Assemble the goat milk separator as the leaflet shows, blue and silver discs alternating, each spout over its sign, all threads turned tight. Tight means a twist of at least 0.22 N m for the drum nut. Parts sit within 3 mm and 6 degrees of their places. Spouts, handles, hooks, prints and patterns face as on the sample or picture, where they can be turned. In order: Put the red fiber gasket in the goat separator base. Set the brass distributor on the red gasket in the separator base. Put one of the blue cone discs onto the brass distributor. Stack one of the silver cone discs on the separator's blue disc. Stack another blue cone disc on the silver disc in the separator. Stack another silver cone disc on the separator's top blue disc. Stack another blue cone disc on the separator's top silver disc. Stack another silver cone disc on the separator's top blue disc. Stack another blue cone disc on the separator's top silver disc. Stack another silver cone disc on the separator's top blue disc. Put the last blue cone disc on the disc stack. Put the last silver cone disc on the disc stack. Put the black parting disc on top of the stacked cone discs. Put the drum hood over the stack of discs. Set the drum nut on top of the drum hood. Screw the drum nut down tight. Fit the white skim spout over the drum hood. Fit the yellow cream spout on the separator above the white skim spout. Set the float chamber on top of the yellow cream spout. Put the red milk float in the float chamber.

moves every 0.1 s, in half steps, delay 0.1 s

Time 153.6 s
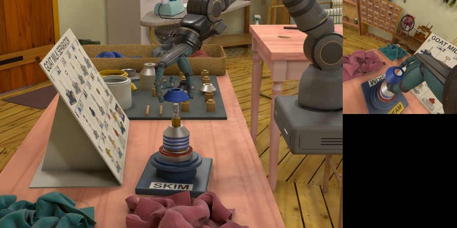C517 R499581540515592464408500461035t513507604i513572605m505537561e565522628

R500498504
R499498506
hold
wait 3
R500520502500500502500t499501500
R500542500
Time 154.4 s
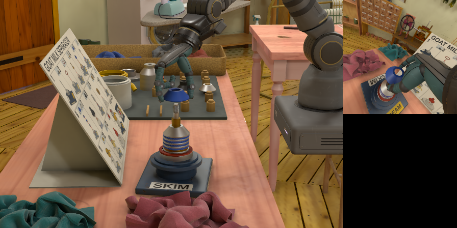C517 R499581540515592464408500461035t513507604i513572605m505537561e565521628

R500566500
R500576502500500502500
R500566502t500502500
R502548502
R500532502
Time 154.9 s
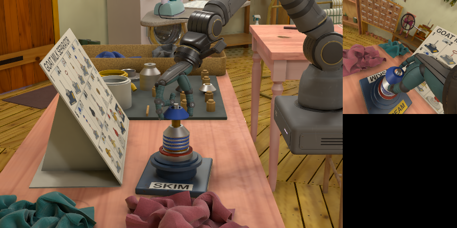C517 R499592540514592464408499461035t512506604i513572605m505537561e563523626

R500526502t501501500
R500526502
R500526502
Rt500501500i500499500
R500510502t499500500i500501500
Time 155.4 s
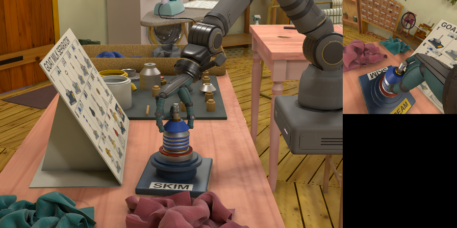C517 R499598540514592464408498461036t513506604i513572605m505537561e562524625

Rt499499500i500502500
Rt499497500i500502500
Rt500497500i500503500
Rt500495500i500504500m500500501
Rt501497500i500503500
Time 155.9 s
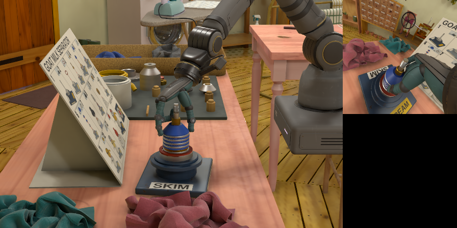C517 R499600540514592464408498461043t512502604i513577605m505537562e561525624

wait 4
R499480510
R497462524
R491458559
R487468597500498500500
R483486627
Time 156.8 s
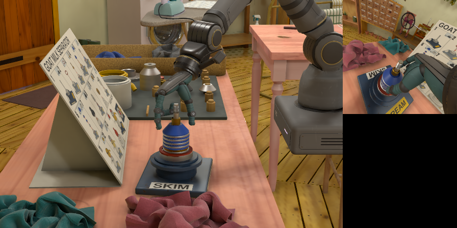C517 R499596543514592464408498461043t513501604i513578605m505537562e563523628

R481498641
R483506647500498500500
R485510647500496498500
R488512650
R492514650e523526615
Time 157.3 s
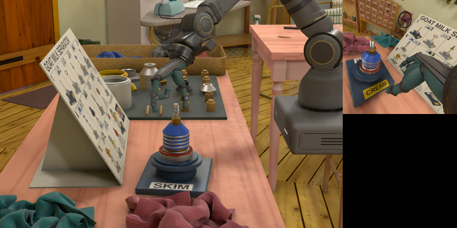C517 R495595569514592464409498459043t513501604i513578605m505537562e565522647

R496514651500498500500e529530614
R498512651500498500500e535534609
R502512649
R506514650500498498500
R513514649
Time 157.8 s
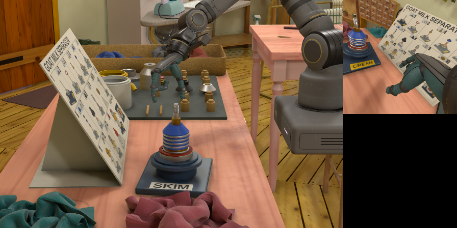C517 R495598598515592464409499458043t513501604i513578605m505537562e571527668

R515514649498496498500
R521514647
R523514646
R527514644500498500500
R531514643
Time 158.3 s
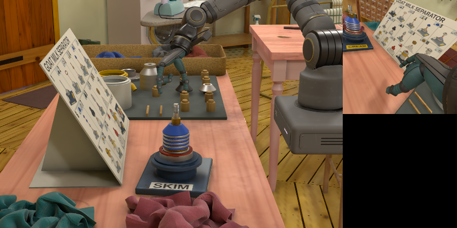C517 R498601627517592463410499456043t513501604i513578605m505537562e582535684

R535514643500496500500
R538514641
R542514642500496498500
R546516640e551540526
R550516639e548540524
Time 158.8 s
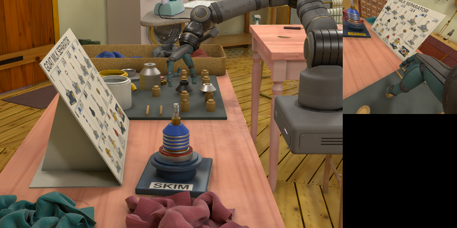C517 R506604658517592464411499454043t513501604i513578605m505537562e596544693

R552516637500498498500
R556514636
R559514634500496498500
R561516632
R558520626
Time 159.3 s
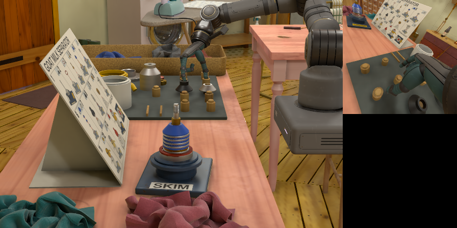C517 R515606682518591464411499454043t513501604i513578605m505537562e603550696

R550522605
R537526579
R523520547
hold
hold
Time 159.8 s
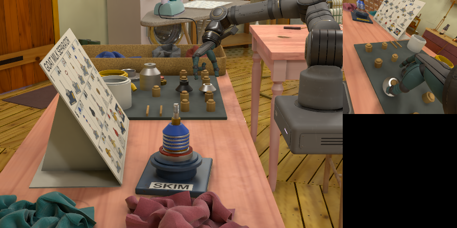C517 R525611702519591464412499453043t513501604i513578605m505537562e605556698

hold
hold
R498498500500498500500
hold
R498506500
R498518498
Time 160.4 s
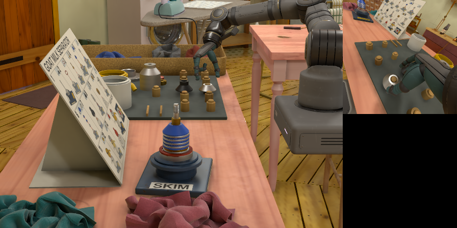C517 R525611703519591464412499452043t513501604i513578605m505537562e605556698

R498532498502498498500e500516504
R498542498e499524506
R500546500e495524507
R500544500e497522506
R500534500
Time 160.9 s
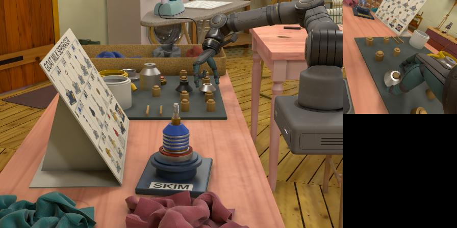C517 R525618703520591465413500451043t513501604i513578605m505537562e605559699

R498520500
hold
R498504500
Rt500506500i500495500
hold
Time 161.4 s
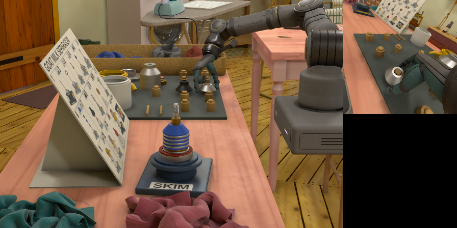C517 R525621703520591465413500451041t513503604i513577605m505537562e604561700

Ri500495500
Rt500501500i500499500
Rt500501500i500499500
Rm500500499
hold
Ri500498500
Rt500501500
hold
Rt500502500
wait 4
R498500498
hold
hold
R500500498
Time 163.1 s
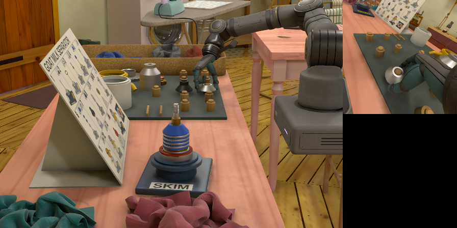C517 R525622703520591465413500451035t512507604i513572605m505537561e604561700

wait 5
R498496500
R498482500
R496464496
R485444472500502500500
R473430442
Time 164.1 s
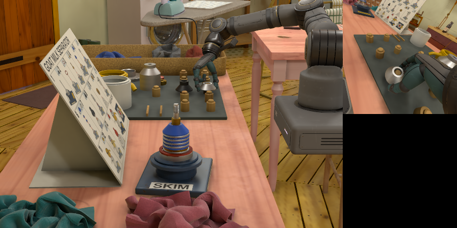C517 R525619702520591465413500451035t512507604i513572605m505537561e605559699

R456432408
R445442385500502500500
R439454370e480460486
R438460364
R440464360498502502500
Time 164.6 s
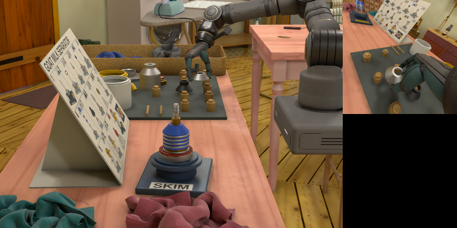C517 R517608686520592465412501452035t512507604i513572605m505537561e603551697

R442466358498504502500
R444468356
R449468355
R453466355500504500500
R457466354
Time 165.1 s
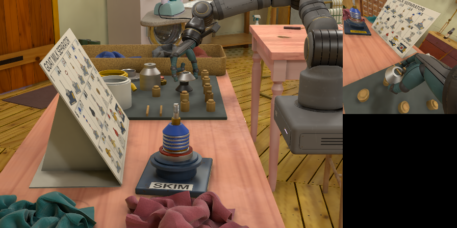C517 R505601659519591464411500454035t512507604i513572605m505537561e595543692

R461466352
R467466351500502502500e445460453
R471466350498504502500
R476464348
R480466349
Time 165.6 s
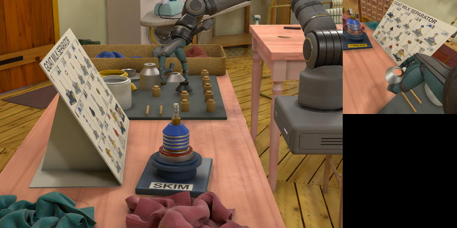C517 R497594627518592464410500456035t512507604i513572605m505537561e582532681

R482466349500502502500
R486466349500504502500
R492464348
R498464347
R500464347
